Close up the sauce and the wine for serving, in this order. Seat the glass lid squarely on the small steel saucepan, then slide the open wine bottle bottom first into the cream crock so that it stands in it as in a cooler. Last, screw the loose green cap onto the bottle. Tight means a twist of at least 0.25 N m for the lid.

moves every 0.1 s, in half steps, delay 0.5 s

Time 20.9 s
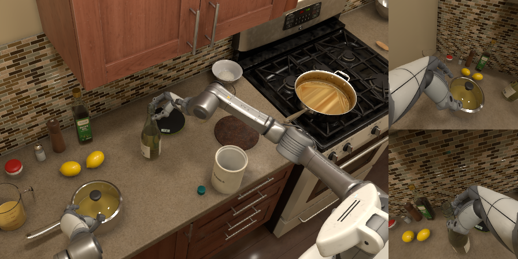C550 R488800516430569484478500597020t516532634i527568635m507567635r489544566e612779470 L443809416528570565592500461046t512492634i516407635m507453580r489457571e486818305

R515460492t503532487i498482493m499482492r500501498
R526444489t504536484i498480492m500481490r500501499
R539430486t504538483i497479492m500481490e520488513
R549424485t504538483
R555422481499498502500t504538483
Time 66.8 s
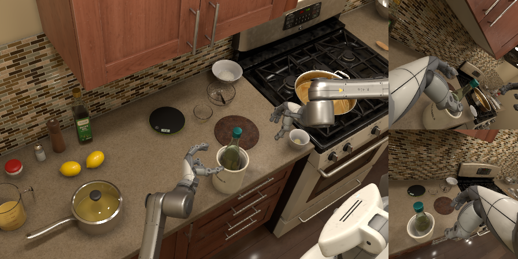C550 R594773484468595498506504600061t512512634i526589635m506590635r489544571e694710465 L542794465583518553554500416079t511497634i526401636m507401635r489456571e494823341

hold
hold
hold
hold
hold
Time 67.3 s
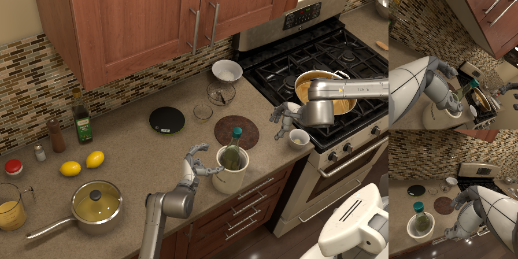C550 R594774484468595498506504600061t512512634i526589635m506590635r489544571e694710465 L542794465583518553554500416079t511497634i526401636m507401635r489456571e494823341

hold
hold
hold
hold
hold
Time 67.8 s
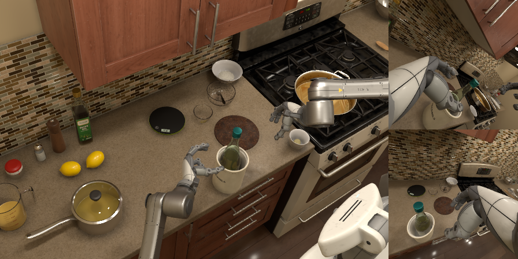C550 R594774484468595498506504600061t512512634i526589635m506590635r489544571e694710465 L542794465583518553554500416079t511497634i526401636m507401635r489456571e494823341

done
